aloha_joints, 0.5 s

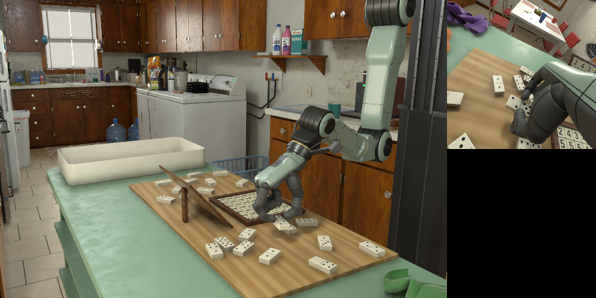R joints -34 1 114 -10 -79 30, 502 272 65, -2 15 -99, 100 10 -1, 10, tips 23 35 129, 24 75 131, 8 53 77, -13 50 69. Torso joints 722. Camera 816 1125 446, -20 -95 -22, -98 21 0
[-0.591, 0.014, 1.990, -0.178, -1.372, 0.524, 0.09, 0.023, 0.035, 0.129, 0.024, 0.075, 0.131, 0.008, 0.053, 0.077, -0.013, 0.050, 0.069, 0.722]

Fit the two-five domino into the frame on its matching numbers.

[-0.625, 0.005, 2.010, -0.402, -1.493, 0.873, 0.00, 0.023, 0.038, 0.127, 0.024, 0.071, 0.129, 0.008, 0.053, 0.076, -0.014, 0.051, 0.067, 0.722]
